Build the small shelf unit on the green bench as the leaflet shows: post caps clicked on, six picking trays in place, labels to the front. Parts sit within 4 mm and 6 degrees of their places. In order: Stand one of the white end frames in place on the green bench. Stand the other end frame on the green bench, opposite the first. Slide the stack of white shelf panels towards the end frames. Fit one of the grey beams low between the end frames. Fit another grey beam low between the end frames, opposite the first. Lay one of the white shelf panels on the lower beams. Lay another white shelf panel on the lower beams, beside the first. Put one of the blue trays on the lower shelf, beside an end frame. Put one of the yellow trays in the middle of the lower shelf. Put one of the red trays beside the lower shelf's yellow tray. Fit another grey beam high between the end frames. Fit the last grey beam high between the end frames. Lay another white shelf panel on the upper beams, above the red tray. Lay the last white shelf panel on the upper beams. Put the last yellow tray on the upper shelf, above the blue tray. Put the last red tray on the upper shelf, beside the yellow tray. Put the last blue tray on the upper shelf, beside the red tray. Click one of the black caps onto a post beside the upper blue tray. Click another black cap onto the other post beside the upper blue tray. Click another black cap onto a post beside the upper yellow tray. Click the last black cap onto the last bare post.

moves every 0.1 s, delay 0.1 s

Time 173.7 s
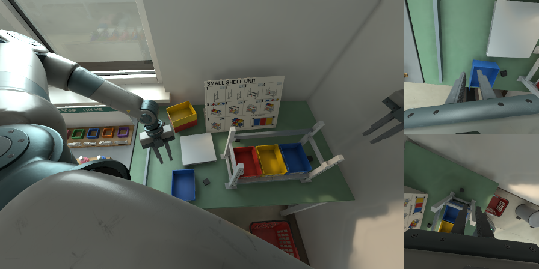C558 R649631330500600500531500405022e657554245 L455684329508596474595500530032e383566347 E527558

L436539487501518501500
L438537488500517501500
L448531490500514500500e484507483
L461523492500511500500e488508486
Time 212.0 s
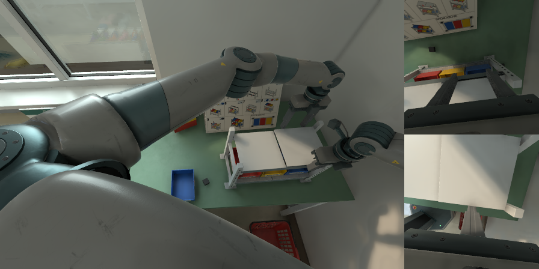C558 R605659313499600510600500508000e655569242 L601659362501600495600500509079e520570341 E527558

hold
hold
R498496506 L500499490
R498496504 L500499492
R498496502 L499499494
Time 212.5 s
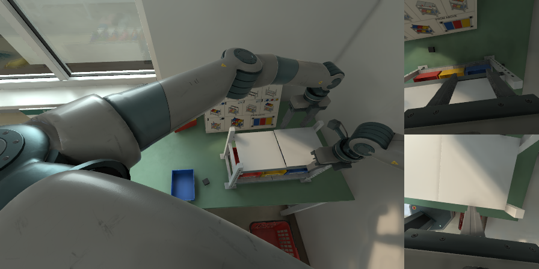C558 R605659313499599510600500508000e655569242 L601659362501600495600500509079e521570340 E527558

R498496499 L499498496
R499494497 L498495499
R499492496 L498493501498500500500
L497493502
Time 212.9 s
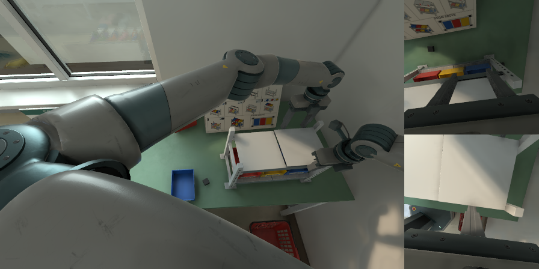C558 R605658312499599512600500508000e656569240 L601659362501600493600500508079e522570339 E527558

hold
hold
hold
hold
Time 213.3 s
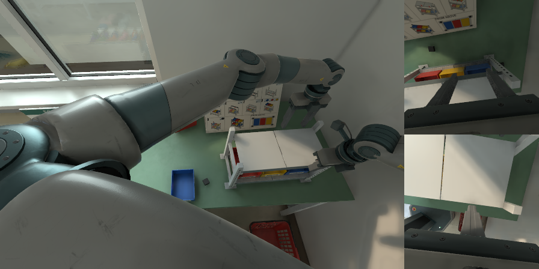C558 R605657312499599513600500508000e656568239 L601658362501600492600500508079e522570339 E527558

hold
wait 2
R497499499 L496498498
L494498498
R496499500
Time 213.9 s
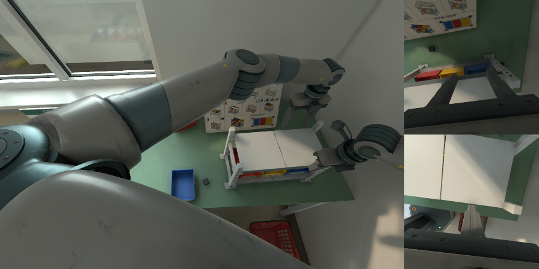C558 R605657312499599513600500508000e656569239 L601658362501600492600500508079e521570340 E527558

hold
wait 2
R499498499
hold
R500492499 L496492499
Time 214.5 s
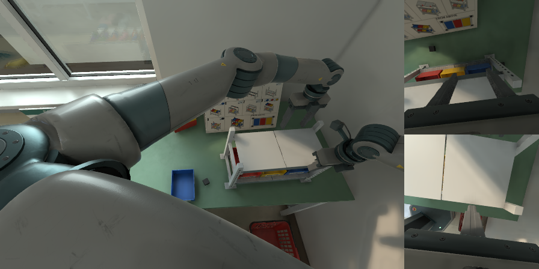C558 R604657312499599513600500508000e656569240 L600658362501600492600500508079e521569341 E527558

R501485498 L493485500500499500496
R508476493499505500500 L479482503500494500500
R517469487497511500500 L463484505501487500491
R526466481496517501500 L446489508501481500500
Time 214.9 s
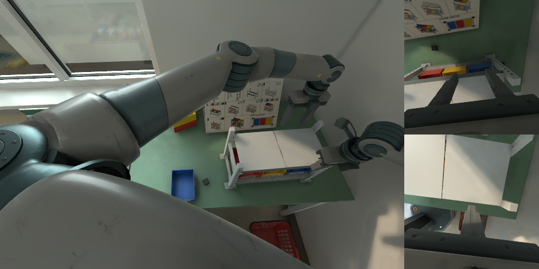C558 R607651310500599512600500503000e657565237 L595654363501600492599500514069e513566348 E527558

R531466477495520501500 L436494509501477500495
R535467475495522501500 L432497510500475500500e433490540
R537468474494523501500 L430499510500475500495e433490535
R537468474494523501500 L431499512500475501500
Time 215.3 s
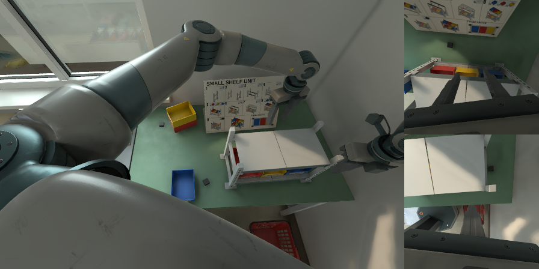C558 R618641303500600507598501480000e661559226 L576652366503600495592499539059e492562362 E527558

R536469474494522501500e505483471 L431500514500475501494
R530473478496519501500e503484476 L432500515500474501500
R523478483497515501500 L432499517500474501495
R513486489 L432499517500475501500
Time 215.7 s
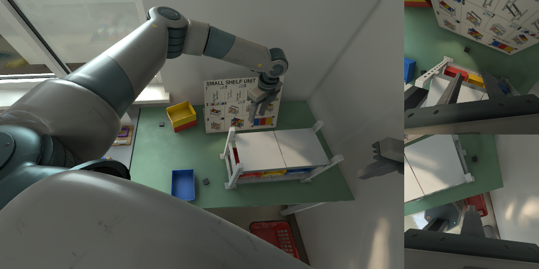C558 R629632296500600502591501459000e662554217 L555653371504600496578499563048e470559369 E527558

L433497519500475501495
R501497498499501500500 L434495521500475501500
L436493523500475501494
L437492524500475501500
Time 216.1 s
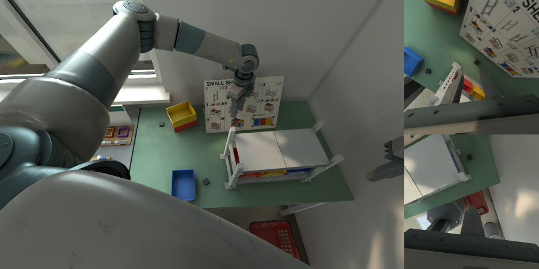C558 R631631295499600500590501455000e662553215 L534652378504600498557499582038e450557372 E527558

R499499499 L437492526500475501495
L438496527500475502500
L438500530500475502495
L439505531500475502500e457499493
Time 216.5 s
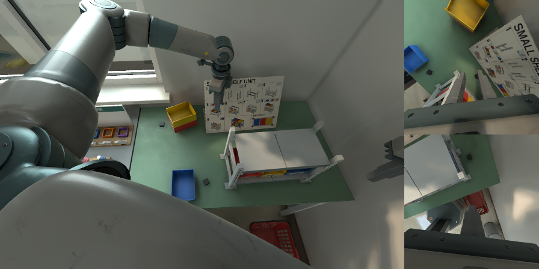C558 R631631294499600500590501456000e663553215 L514650387503600499532500595028e433556371 E527558

L440510533500475501494e460502492
L442514534500475501500e466504492
L443519535501475501500e471508492
L445525534501476501500e477510493
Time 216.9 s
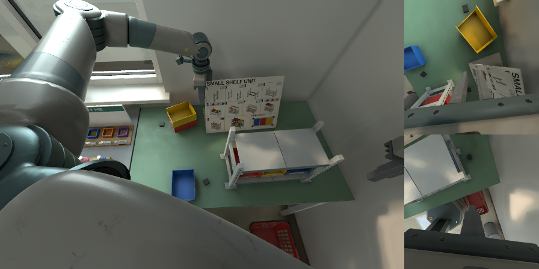C558 R631631295499600500590501456000e663553215 L496654398502600499504500600022e420556368 E527558

R499499499 L446531534500477502500e483516493
L449537534500478501500e490519495
L451541534500479501500e494523495
L454544533501480501500
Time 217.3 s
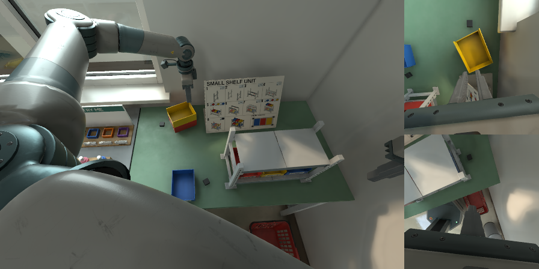C558 R631630295499600500590501456000e663553215 L479665409501600499479501598022e415561366 E527558

L456543532501481501500
L463535526501484501500
L471526520501487501500
L483515512
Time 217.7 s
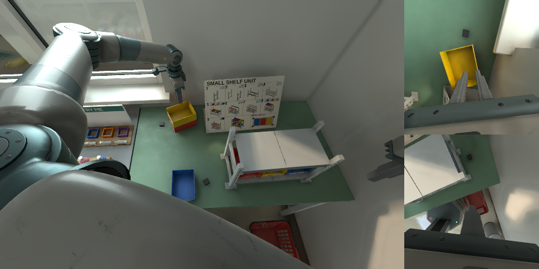C558 R631630294499600500590501456000e663553215 L467678418500600499461501592022e415569364 E527558

L491507505
L497502501
hold
hold
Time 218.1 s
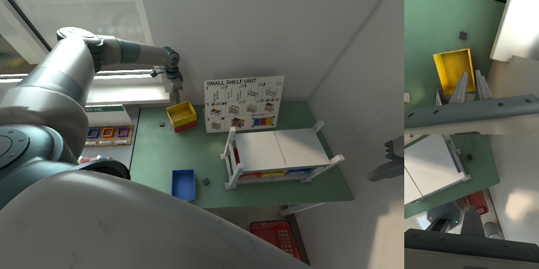C558 R631630294499600500590501456000e663553215 L464680420500600500458500591022e415570364 E527558

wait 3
L501499499
R500499499 L502499500
hold
hold
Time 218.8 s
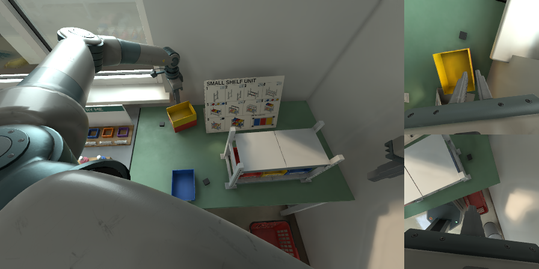C558 R631630295499600500590501456000e663553215 L465680420500600500458500591022e416570364 E527558

hold
L499506498500499499500
L498514498
L498525498
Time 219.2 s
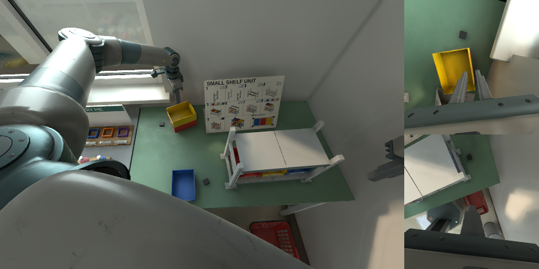C558 R632630295499600500590501456000e663553215 L465682420500600500457500590022e416571364 E527558

L498531499
L499530499
R500500499 L500524499
L499514499
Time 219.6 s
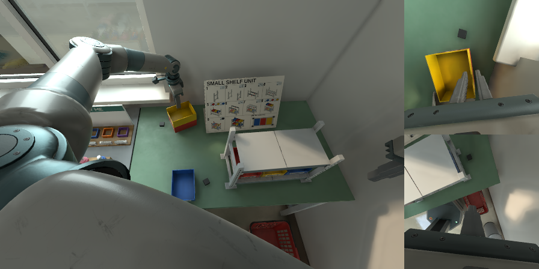C558 R632630295499600500590501456000e663553215 L465690420500600500457501590022e419576364 E527558

hold
hold
L500500499501500500478
hold
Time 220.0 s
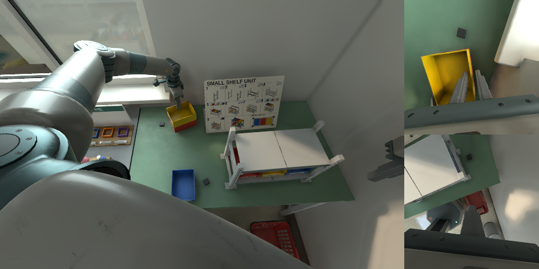C558 R632630294499600500590501456000e663553215 L465693420500600500457500590008e420578364 E527558

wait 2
L499498499
L499494499
L499489499
L500480499
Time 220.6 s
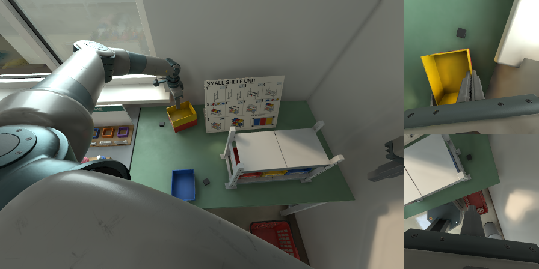C558 R632630294499600500590501456000e663553215 L464693420500600501457500590002e419578363 E527558

L500474499
L500473499
L499478499
L500486499499500500500
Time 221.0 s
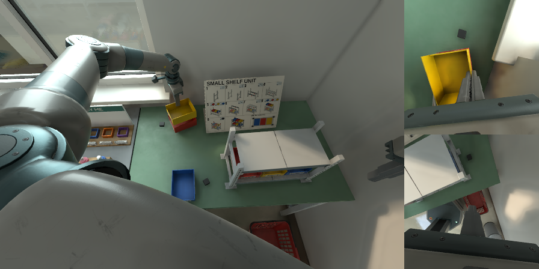C558 R632630294499600500590501456000e663553215 L465685420500600501457499590002e416573364 E527558

hold
hold
hold
hold
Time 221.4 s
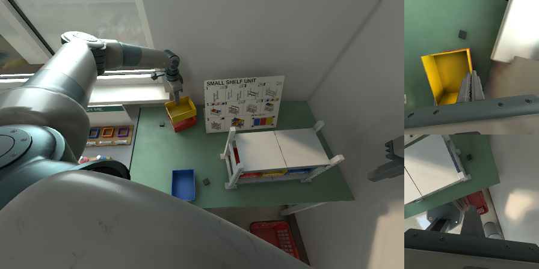C558 R632630294499600500590501456000e663553215 L465683420500600500457500590002e416572364 E527558

L500490497
L502481495
L510467488e493479502
L518458480
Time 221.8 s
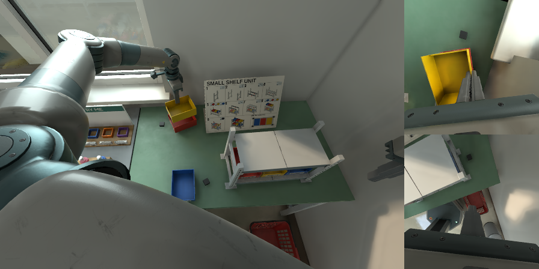C558 R632630294499600500590501456000e663553215 L466679419500600500457500590002e414569364 E527558

L527451471
L531449465
L534448463
L535448463
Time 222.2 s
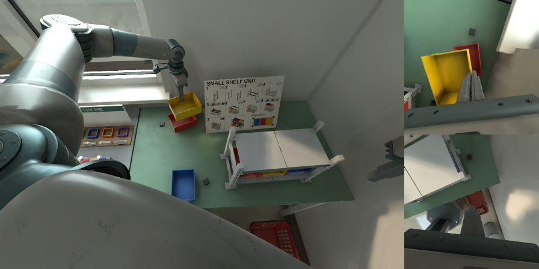C558 R632631294499600500590501456000e663553215 L475663410500600501457499590002e411560364 E527558

L536449462
L537451462e511477506
L540456459499498500500e516480507
L543461458499496500500e524483509
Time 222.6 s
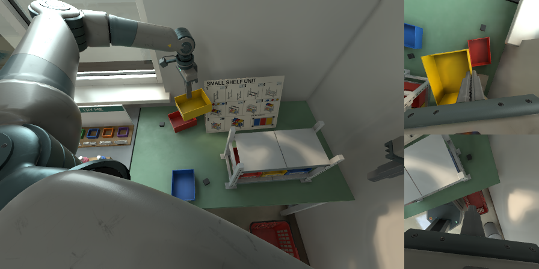C558 R632630294499600500590501456000e663553215 L487648398500600501457499590002e412553366 E527558

L547467456499495500500e529486510
L549470456499495500500e536487511
L550474456499495500500
L552477457500493500500
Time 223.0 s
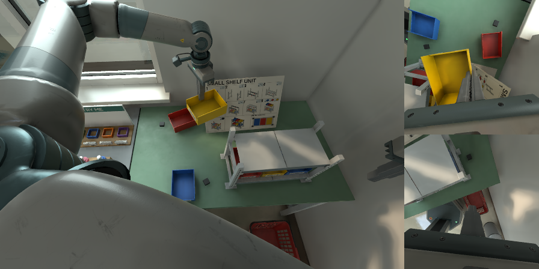C558 R632631295499600500590501456000e663553215 L501639386500600500452500588002e419549368 E527558

L554483457500488500500
L556487458500483500500
L557492459499479500500e559500507
L558496460499477499500e562500504
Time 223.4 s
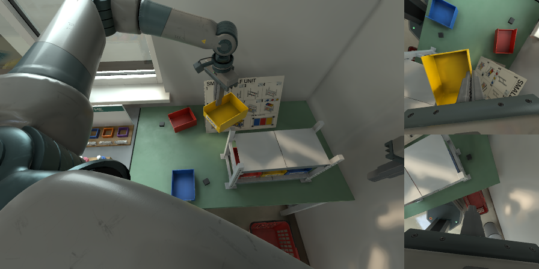C558 R632631295499600500590501456000e663553215 L521633371499600500438499578002e438547372 E527558

L560498461500476499500
L561499463500475499500
L562499465500475499500
L562499467500476499500
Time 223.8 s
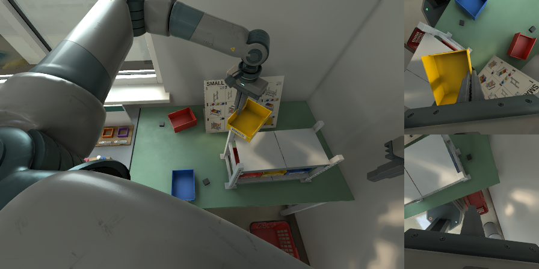C558 R631631294499600500590501456000e662553215 L540633359500600500419500558002e458547372 E527558

L563499468500476500500
L563499469500476500500
L564499471500476499500
L564498472500476499500
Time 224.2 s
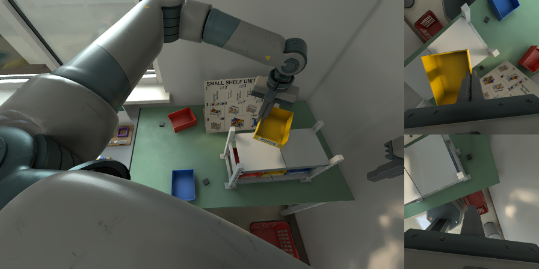C558 R631631294499600500590501456000e662553215 L561633349499600500406499535002e480549367 E527558

L565498473501476499500
L565498474501477499500e566503469
L565499475501477499500
L562499477500478499500
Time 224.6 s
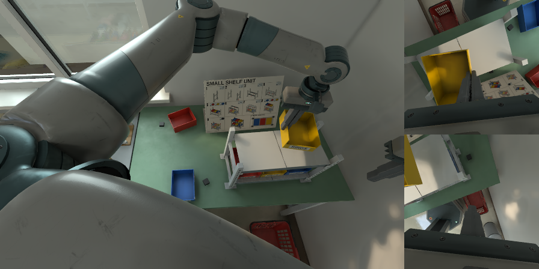C558 R631631295499600500590501456000e662553216 L583634341499600500400499509002e501551358 E527558

L549501482500482499500
L533503487500488499500
L517503494
L506501498501497499500
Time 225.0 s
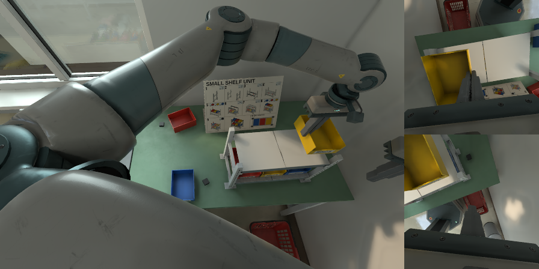C558 R631631295499600500590501456000e661553216 L596635337499600499400499492002e513553350 E527558

hold
hold
hold
hold
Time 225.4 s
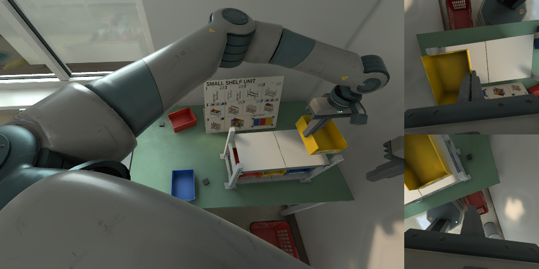C558 R631631295499600500590501456000e662553216 L597635336499600500400499491002e514553349 E527558

L498502499500501499500
L497507500500501498500
L497514500
L497521500
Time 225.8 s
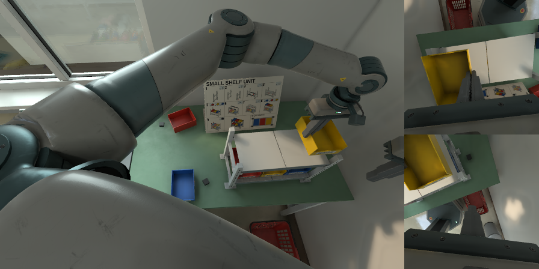C558 R631631295499600500590501456000e662553216 L597637337500600500400500492002e513554350 E527558

L498528500
L499532499
L499530499
L499524499
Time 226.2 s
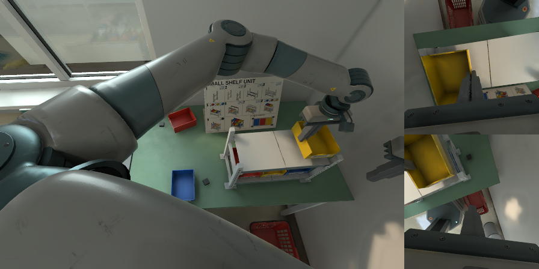C558 R631631295499600500590501456000e662553216 L597647337500600500400500492002e514560349 E527558

L498517500
L498512500500500500520
L498507499
hold
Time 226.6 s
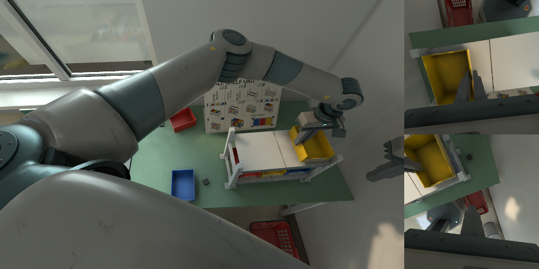C558 R631631295499600500590501456000e662553216 L597652337500600500400500492022e514563348 E527558

hold
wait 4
L497499500
hold
hold
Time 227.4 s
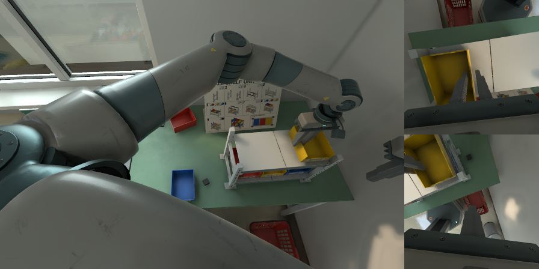C558 R631631295499600500590501456000e662553216 L596652337500600500400500492022e514564348 E527558

hold
L498490499
L497480500
L492467503
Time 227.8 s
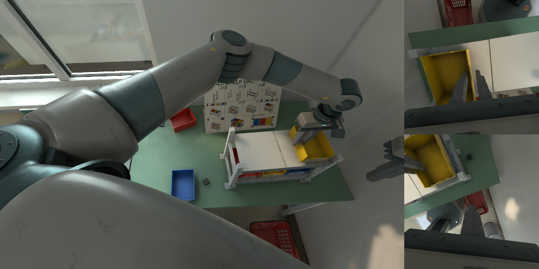C558 R631631295499600500590501456000e662553216 L596650337500600500400500492022e513562349 E527558

L484460508500502499500
L469468518500507500500
L455483527500512500500
L445499533500515500500
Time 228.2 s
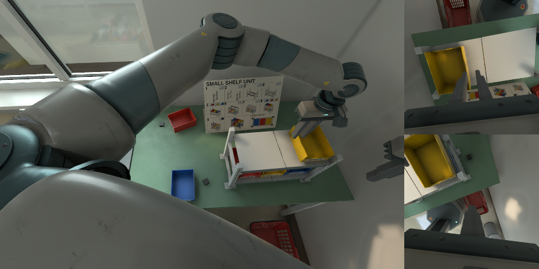C558 R631631295499600500590501456000e662553216 L589640342501600500400501498022e505556356 E527558

L441509536500516500500
L440515537500516500500
L440519536500515501500
L441521535500515501500
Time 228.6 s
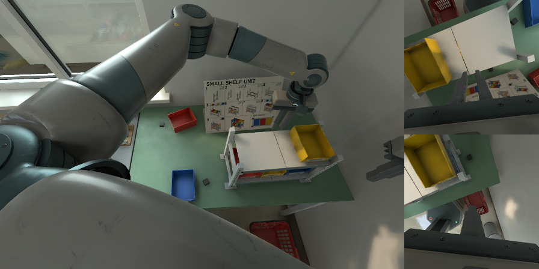C558 R631631295499600500590501456000e662553215 L570644353501600500401501516022e487557364 E527558

L442523535500515500500
L442525535500515500500e450509513
L441525535500515500500e451509511
L441524536500514500500e451506509
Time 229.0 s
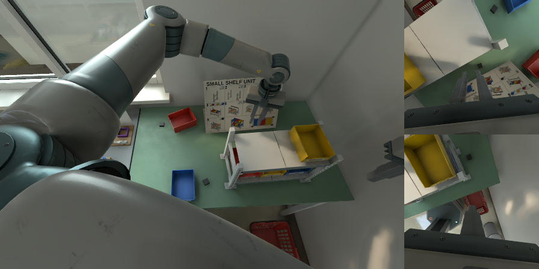C558 R631631295499600500590501456000e662553215 L552652365501600500405501532022e470560369 E527558

L441524535500515500500e451508507
L441522536500515500500
L441522535500515500500
L441521536500515500500
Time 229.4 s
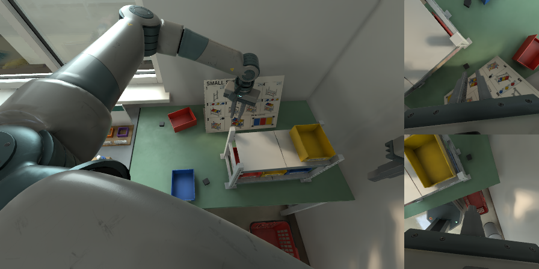C558 R631630294499600500590501456000e662553215 L534659376501600500412501547022e453561371 E527558

L441520536500515500500
L440519536500515500500
L440518537500515500500
L439517536501515500500e461504495
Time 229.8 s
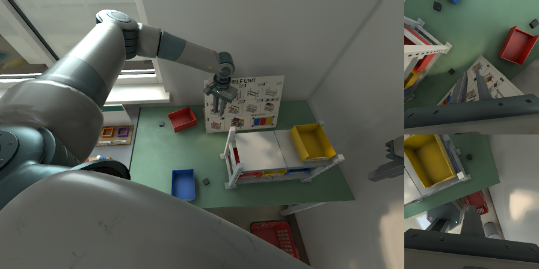C558 R632630294499600500590501456000e663553215 L515666388501600499421501562022e438563371 E527558

L439517536501515500500e466503495
L440517536501516500500
L441519537500516500500
L442522536500515500500
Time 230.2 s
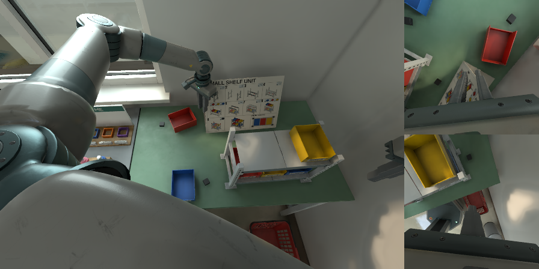C558 R632631294499600500590501456000e663553215 L496672400501600500433501575022e427565369 E527558

L443526535500514500500
L444529534501514500500
L445531533501514500500
L447532532501514500500
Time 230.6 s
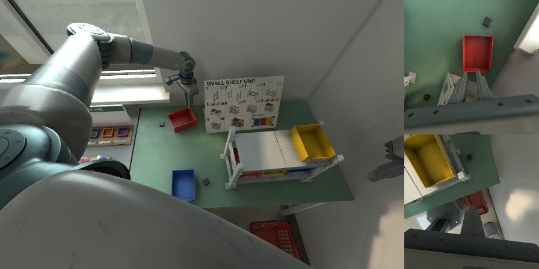C558 R632631294499600500590501456000e663553215 L478681412501600499446501584022e420570366 E527558

L451532529501513500500
L463530522501510500500
L477525513
L490517506
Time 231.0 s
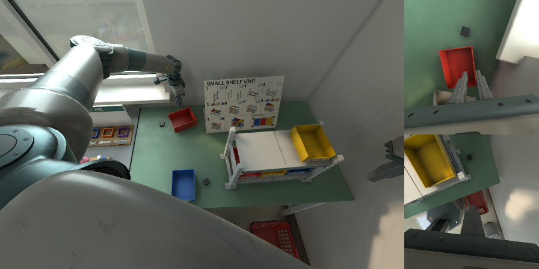C558 R632631294499600500590501456000e663553215 L465691420501600499456501590022e420577364 E527558

hold
hold
hold
hold
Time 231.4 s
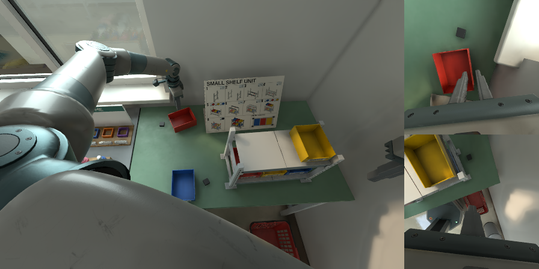C558 R632631294499600500590501456000e663553215 L464694420501600500457501590022e421579364 E527558

hold
R499499499
L501499498
hold
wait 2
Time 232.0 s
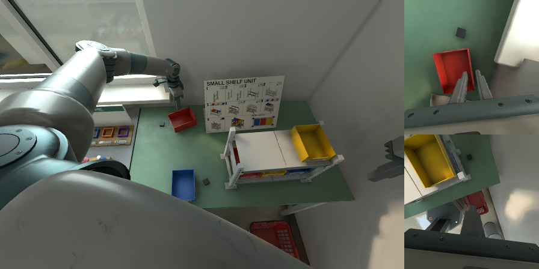C558 R632631294499600500590501456000e663553215 L465694420501600500457501590022e421578364 E527558

hold
L500506499
L500514499501500501500
L499525498
L499531498
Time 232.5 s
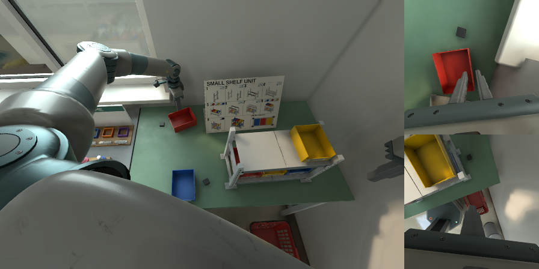C558 R632631294499600500590501456000e663553215 L465697420500600500457500590022e423581363 E527558

L500529498
L499524498
L500514499
hold
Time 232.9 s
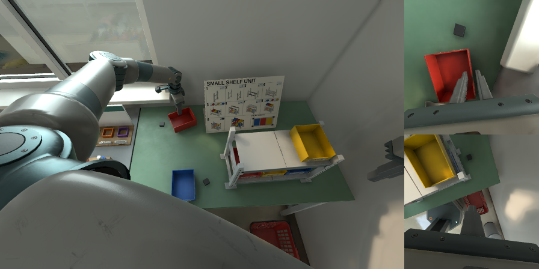C558 R632631294499600500590501456000e663553215 L465706420500600500457500590022e427587362 E527558

hold
L500500499500501500478
hold
L500499499500500500500
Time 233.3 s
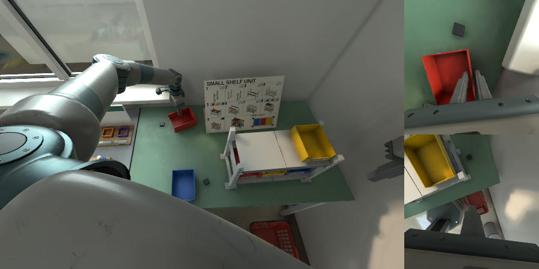C558 R632631294499600500590501456000e663553215 L465707420500600500457500590002e428588362 E527558

hold
L499498499
L499494499
L499488499
L500480499
